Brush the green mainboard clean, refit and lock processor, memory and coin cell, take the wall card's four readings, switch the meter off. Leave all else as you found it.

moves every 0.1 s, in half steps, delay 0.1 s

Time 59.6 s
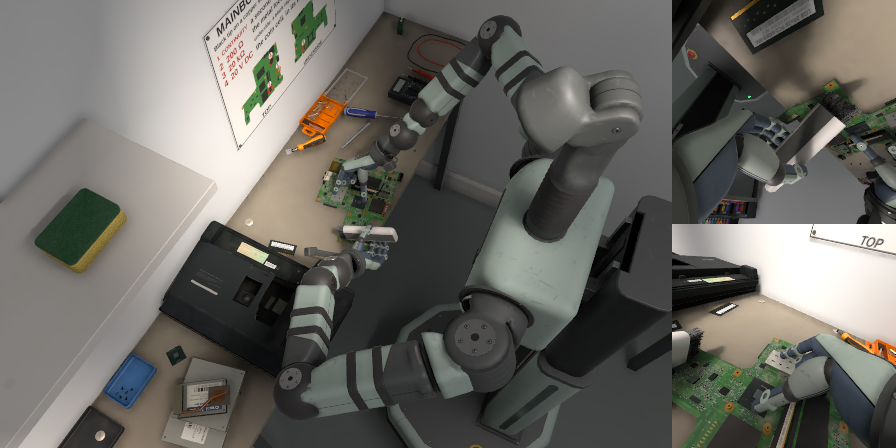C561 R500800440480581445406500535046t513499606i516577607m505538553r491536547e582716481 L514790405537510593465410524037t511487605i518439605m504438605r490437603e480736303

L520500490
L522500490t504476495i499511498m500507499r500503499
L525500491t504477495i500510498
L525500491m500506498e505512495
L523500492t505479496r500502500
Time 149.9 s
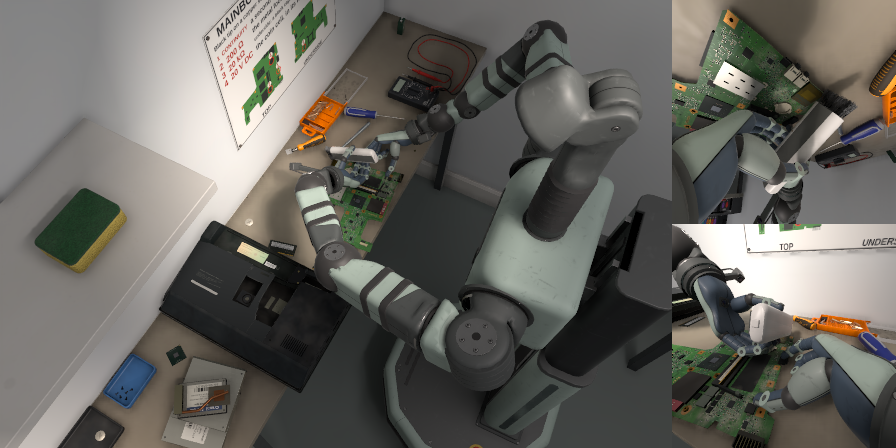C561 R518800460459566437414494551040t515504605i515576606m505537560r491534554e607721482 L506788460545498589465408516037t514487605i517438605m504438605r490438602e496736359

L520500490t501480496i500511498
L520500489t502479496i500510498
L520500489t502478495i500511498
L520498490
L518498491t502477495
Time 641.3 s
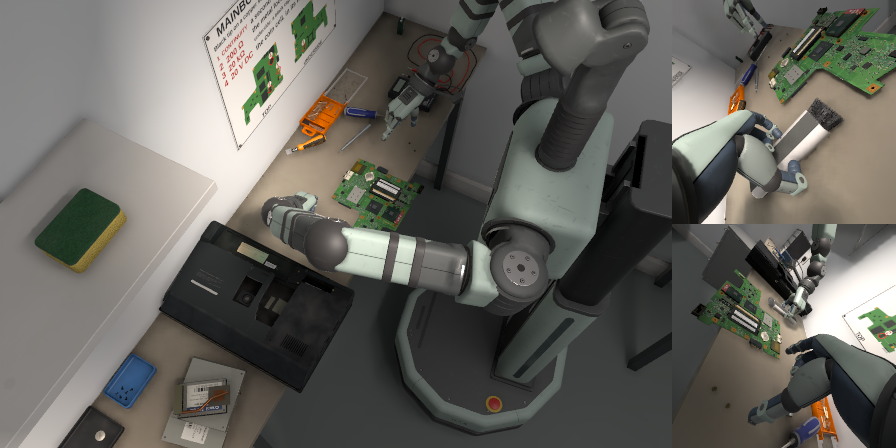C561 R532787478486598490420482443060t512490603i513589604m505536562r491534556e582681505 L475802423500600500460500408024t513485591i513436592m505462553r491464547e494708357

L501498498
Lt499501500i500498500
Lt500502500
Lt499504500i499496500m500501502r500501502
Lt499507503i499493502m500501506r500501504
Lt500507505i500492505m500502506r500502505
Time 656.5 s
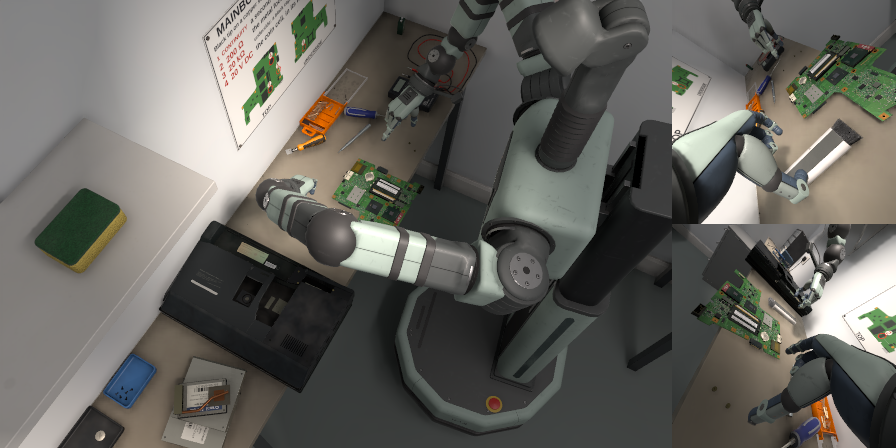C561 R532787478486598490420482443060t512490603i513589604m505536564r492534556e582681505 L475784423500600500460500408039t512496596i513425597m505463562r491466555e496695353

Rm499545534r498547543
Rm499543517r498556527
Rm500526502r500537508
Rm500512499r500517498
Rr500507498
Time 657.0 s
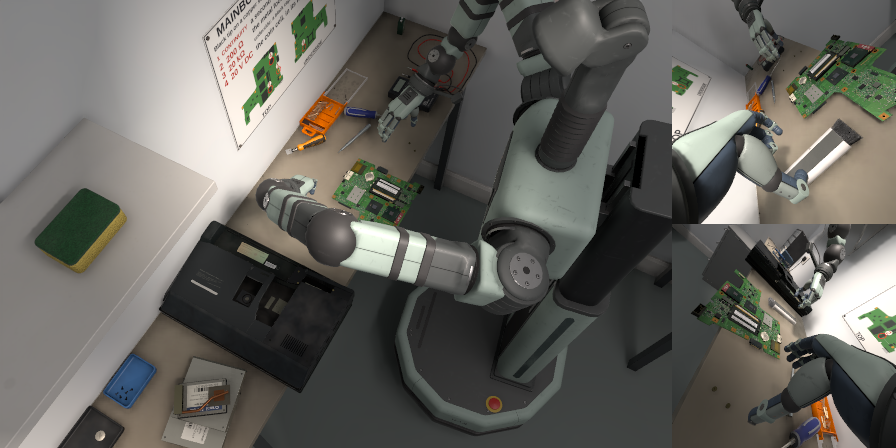C561 R532787478486598490420482443081t512490603i517590604m503585606r489583604e582681505 L475784423500600500460500408039t512496596i513425597m505463562r491466555e496695353

Rr500505499
Rt500506501i500495501m500498500r500499500
R504496507499516498500t500510501i500491501m500495500r500494500
R507494519501540498500t500512501i500489501m500491500r500491500
R513490532501564496500t500512500i501489500m500490500r500490500
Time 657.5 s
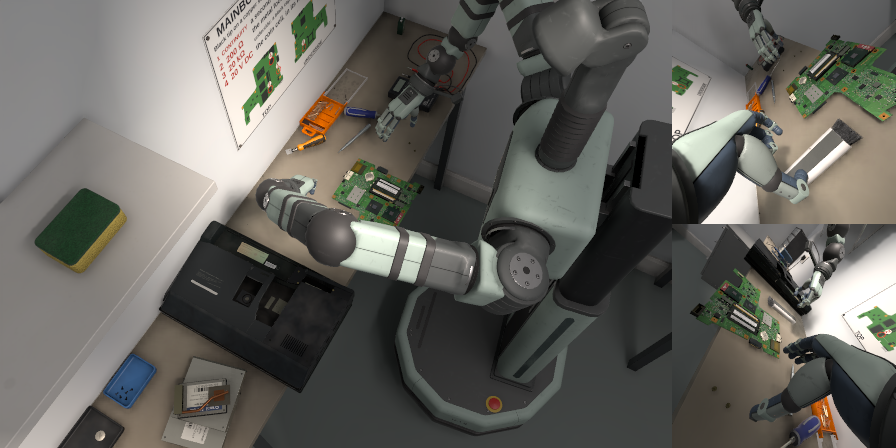C561 R532787479486599490418483446079t512494604i517585605m503587605r489587602e583681505 L475784423500600500460500408039t512496596i513425597m505463562r491466555e496695353

R515488540503580495500t500512500i501489500m500489500r500489500
R516488543502588493500t500512500i500489500m500489500r500489500
R516490545500590494500t500512500i500489500m500489500r500489500
R513492542500582494500t500511500i500489500m500489500r500489500
R512494536500572494500t500503500i500495500m500489500r500489500
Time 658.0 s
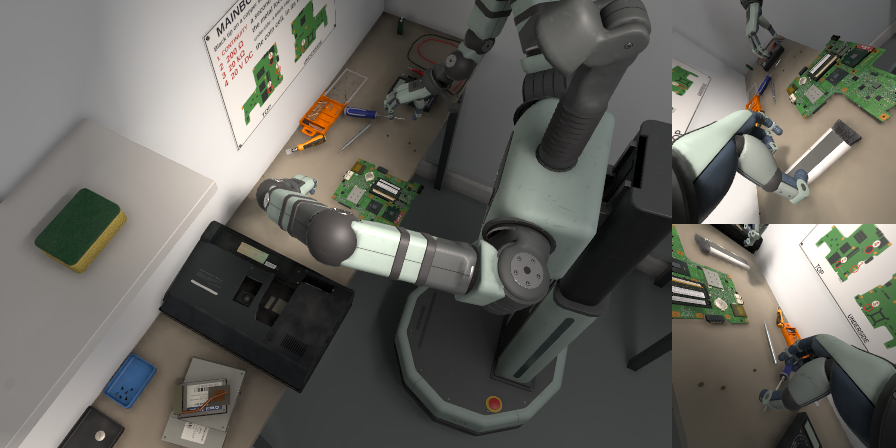C561 R536784490488599501402488513044t512512604i518567605m503571605r490570602e587676503 L475784423500600500460500408039t512496596i513425597m505463562r491466555e496695353

R513494532501564496500t500502500i500496500m500495500r500495500
R512494530499560496500t500502500i500497500m500495500r500496500
R510496530497558497500m500497500
R510496530499556498500m500499500
R511496532499562498500t502520494i499489497m500494498
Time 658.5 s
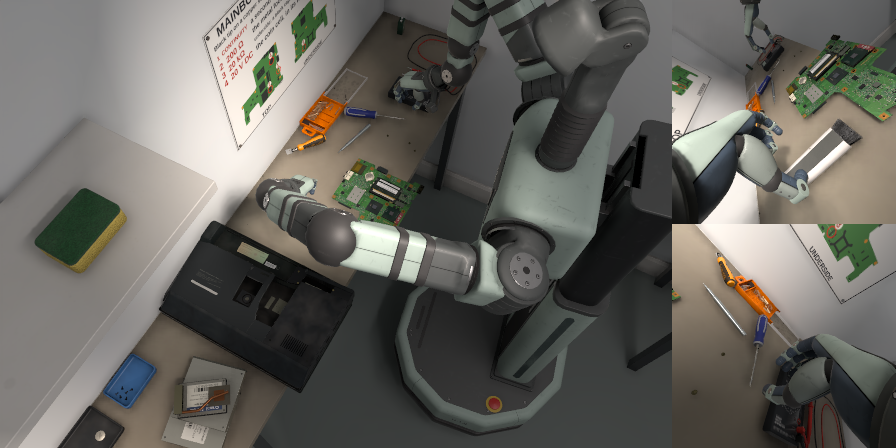C561 R539783499494600505424492565029t512518604i518559605m503560605r490560602e565667484 L475784423500600500460500408039t512496596i513425597m505463562r491466555e496695353

R512496536498568499500t500501500i500499500m500499500
R513496540498574499500t501512497i500493499m500495499
R516498545496584499500t499491503i500505502m500502501
R517500547496590499500i500504501e484516486
R517502549496592499500e490516511
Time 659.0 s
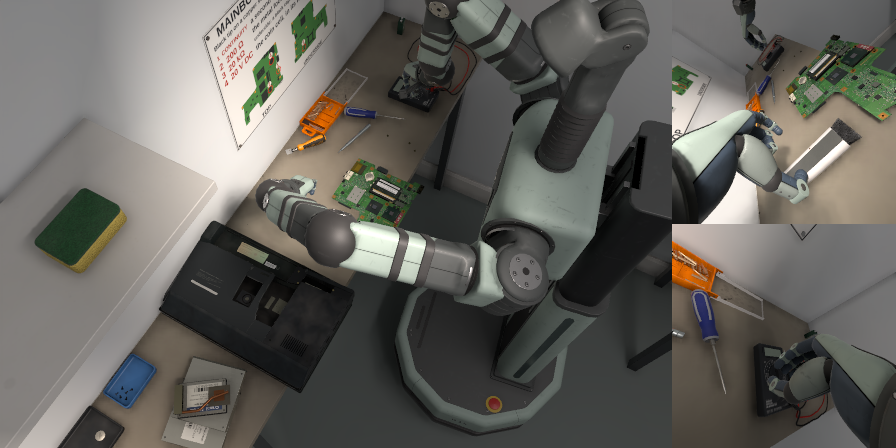C561 R542783509499600505477495597014t513528602i517553604m503556604r490559602e548670462 L475784423500600500460500408039t512496596i513425597m505463562r491466555e496695353

R517504547494588500500
R515504540496574501500
R514502527498554501500
R508500514498530501500
hold
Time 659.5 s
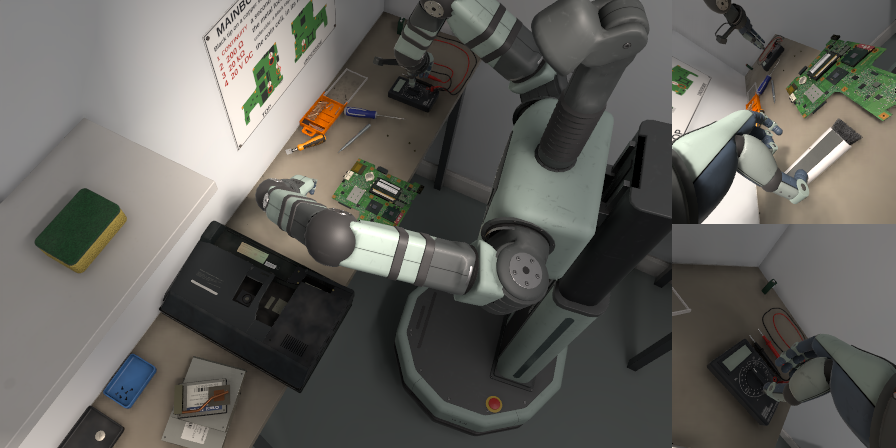C561 R545784520500600501545499589026t512520605i517558605m503559605r490559602e547674467 L475784423500600500460500408039t512496596i513425597m505463562r491466555e496695353

hold
hold
R499524498
R496550499
R496556499
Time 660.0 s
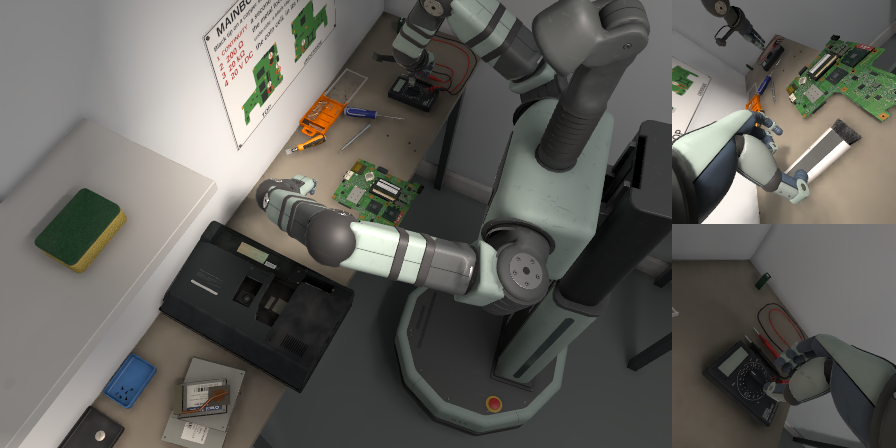C561 R546786520500600500549500587026t512520605i517558605m503559605r490559602e546676469 L475784423500600500460500408039t512496596i513425597m505463562r491466555e496695353

R498544501
R502522499
R503506497
hold
hold
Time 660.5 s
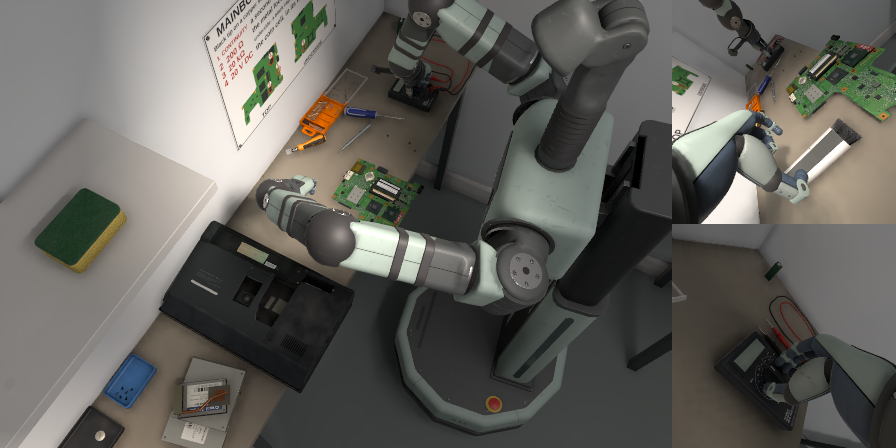C561 R545795520500600500549500587026t512520605i517558605m503559605r490559602e543683471 L475784423500600500460500408039t512496596i513425597m505463562r491466555e496695353

Rt500502500i500498500m500498500r500498500
Ri500495500m500500501r500495500
Rr500495500
Ri500494500r500495500
Ri500493500r500495500
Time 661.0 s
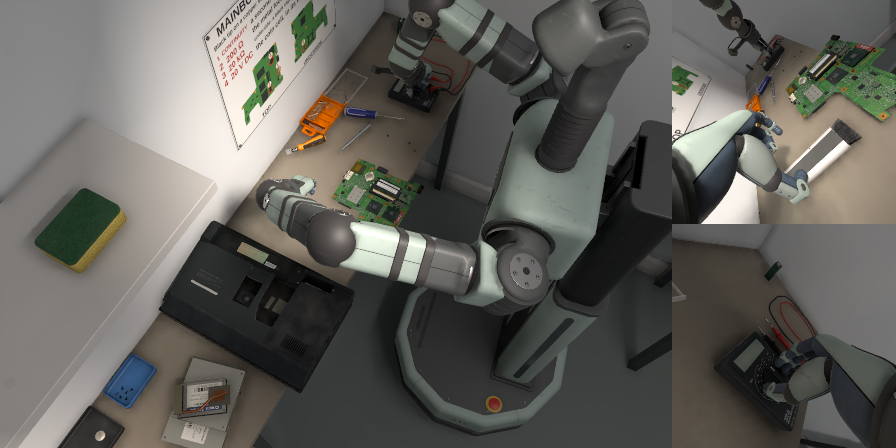C561 R545795520500600500549500587025t512520605i518556606m503558606r490555602e543683471 L475784423500600500460500408039t512496596i513425597m505463562r491466555e496695353

Rm500500499r500495500
Ri500492499r500495500
Ri500491499r500495500
Ri500491499r500495500
Ri500490498r500494500
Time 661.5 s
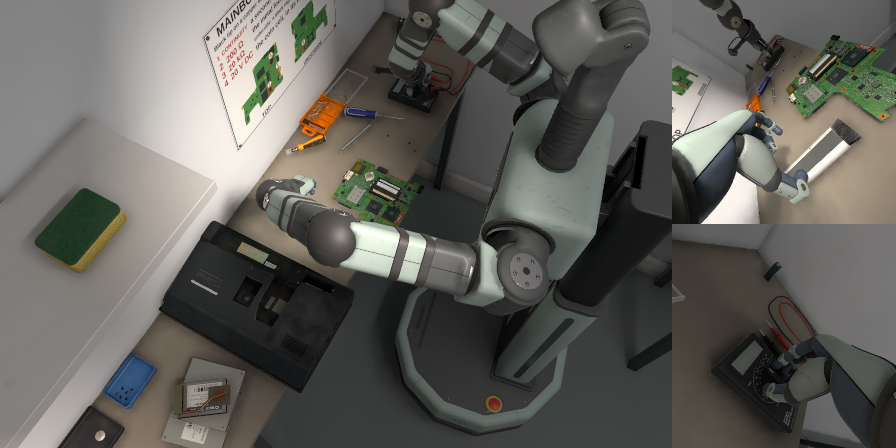C561 R545794521500600501549499587024t512519605i518552607m503558605r489547602e543683471 L475784423500600500460500408039t512496596i513425597m505463562r491466555e496695353

Rt501511498i499490497m500499500r500501500
Rt503526492i498483493m500494499r500502500
Rt505538482i498476488m500490496
Rt506542478i498472486m500489496
Ri499471485m500493497
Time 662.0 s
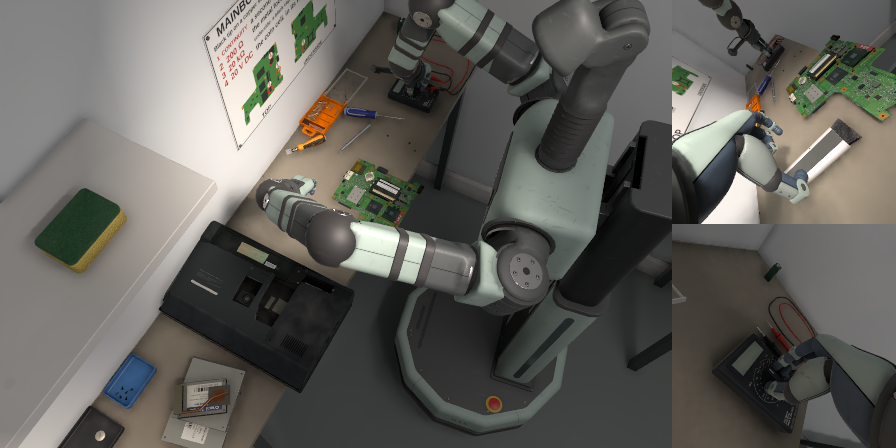C561 R545794521500600501549499587016t511522605i517552607m503551603r489547602e543683471 L475784423500600500460500408039t512496596i513425597m505463562r491466555e496695353

Rm500498499
L502498501
hold
hold
R502506499498480499500
R501506498498456499500
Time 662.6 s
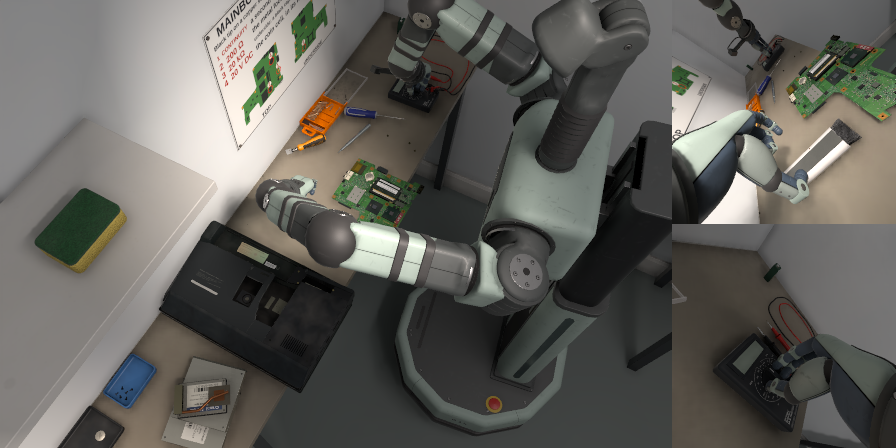C561 R545794520500600501548499588013t511524604i518552607m503548601r489547603e542683471 L475784423500600500460500408039t512496596i513425597m505463562r491466555e496695353

R503506497496434501500
R503508497496418501500
R505508497496410499500t507535480i497468485m500495500r500499500
R505510497496410499500i497466484r500496500
R505510497496416499500e535496555
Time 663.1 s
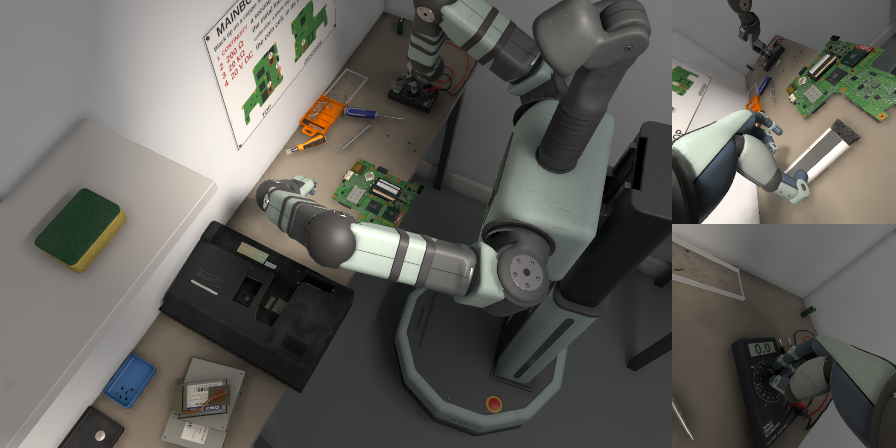C561 R544794520500600501484499599005t512531603i519551607m503546602r489547603e545681473 L475784423500600500460500408039t512496596i513425597m505463562r491466555e496695353

R505510497496422499500e542502563
R505510497496424499500e553506575
R506508498496424499500
R508508498498422499500m501495497
R508508498498418499500
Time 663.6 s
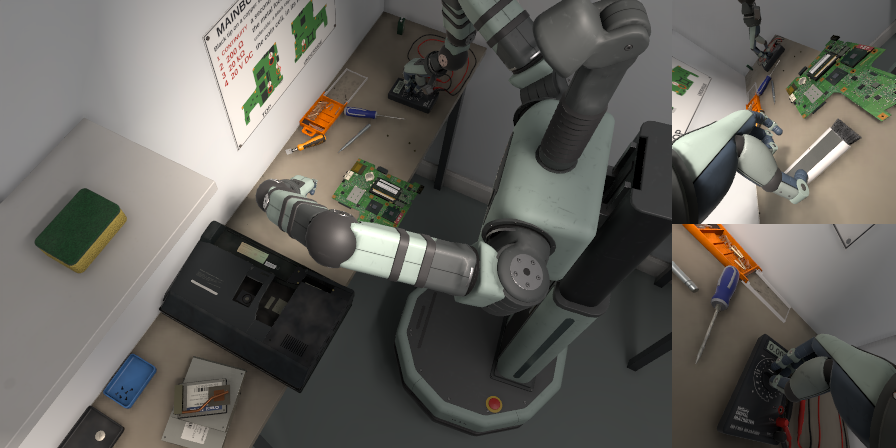C561 R544794519499600501424499565005t511531603i519550608m503547602r489544603e558680489 L475784423500600500460500408039t512496596i513425597m505463562r491466555e496695353

R508508498498412499500
R508508498499408498500
R508506500499408498500
R508506500499408498500
R509506502499410498500
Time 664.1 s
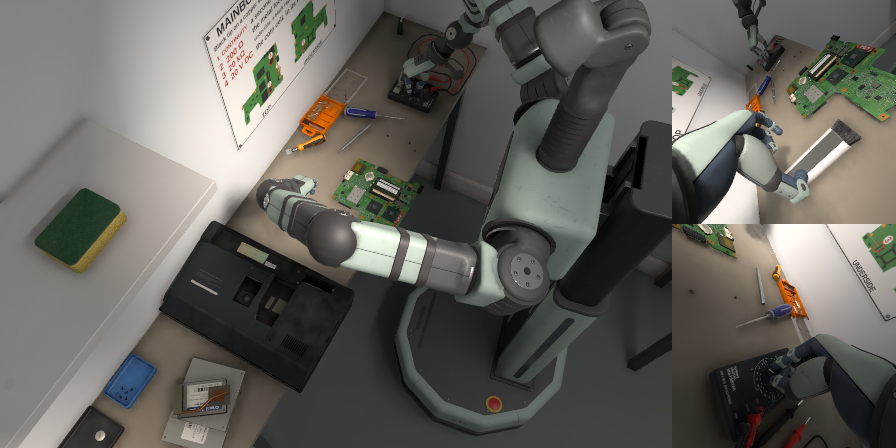C561 R545794519499600500400499492005t511531603i519550608m504547602r489543603e568686501 L475784423500600500460500408039t512496596i513425597m505463562r491466555e496695353

R509506502501410498500
R509506502501412498500
R509506504501416498500e495542512
R509506504501420498500e504536514
R509506504501424498500e503532510
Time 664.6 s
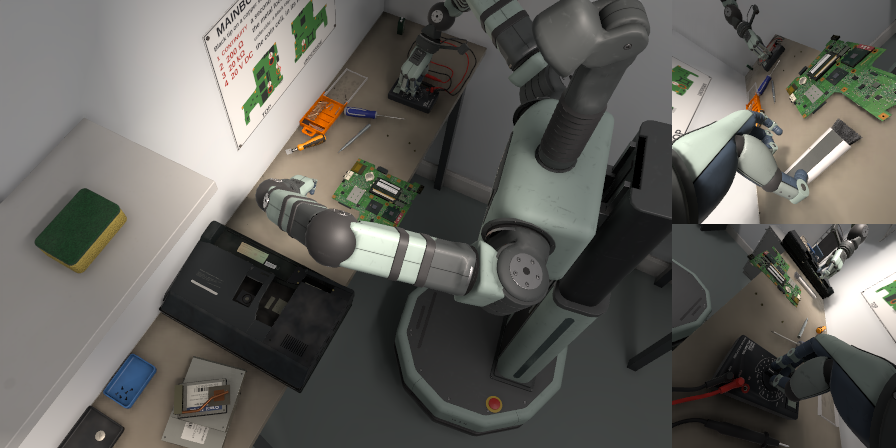C561 R545794519499600499435498424005t510532603i519551608m504548602r489543603e568696505 L475784423500600500460500408039t512496596i513425597m505463562r491466555e496695353

R507506504502428499500e502528508
R508506506504438499500t507532481i496466482m500493497r500499499
R507506504504452499500
R505506505503474497500
R505506503
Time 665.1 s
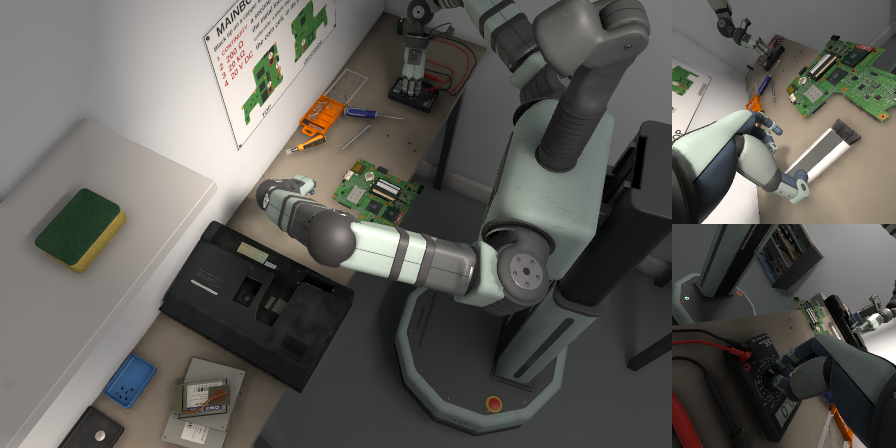C561 R546794519499600499484499401005t509532603i519551608m504548602r489544602e568702506 L475784423500600500460500408039t512496596i513425597m505463562r491466555e496695353

R505506503502506499500
R505506503502510499500
R505506503502508499500
Rt510532481
hold
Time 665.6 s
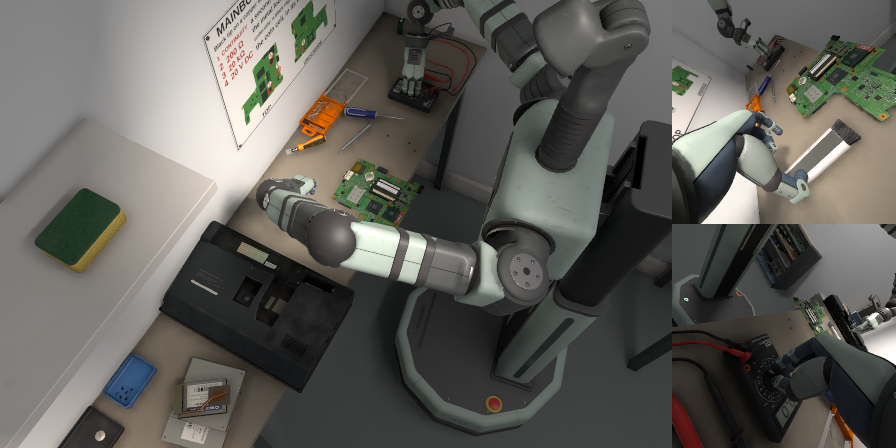C561 R546794519500600498481498402005t509532602i519551608m504548602r489544602e568702507 L475784423500600500460500408039t512496596i513425597m505463562r491466555e496695353

hold
hold
Rt509531483i496467483
Rt504516494i498483495m500496499r500499500
Rt499500500i500501500m500499500r500501500
Rt500499500m500501500
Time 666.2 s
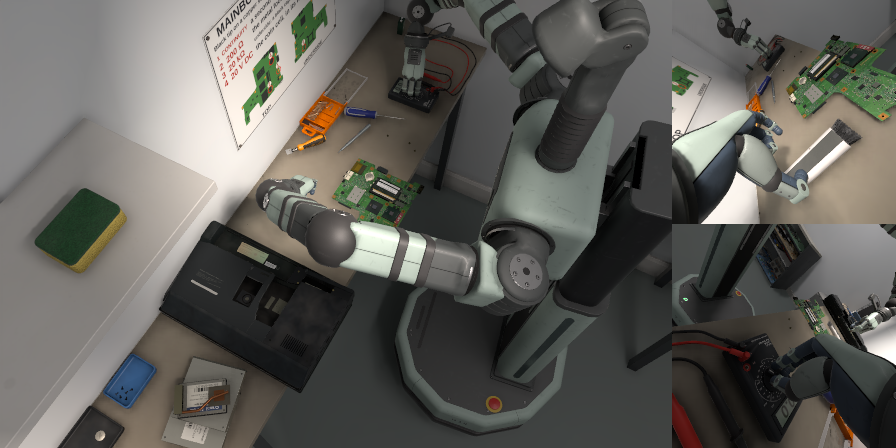C561 R546794519500600498481498402005t510531603i519551608m504548603r489544603e568702507 L475784423500600500460500408039t512496596i513425597m505463562r491466555e496695353

Rr500501500
Rt501499500i500501500m500501500r500501500
Rt501498500i500502500r500502500
Rt501494500i499505499m500505500r500507500
Rt502489501i499510498m500512501r500512499
Rt503487501i499511496m500514501r501512499
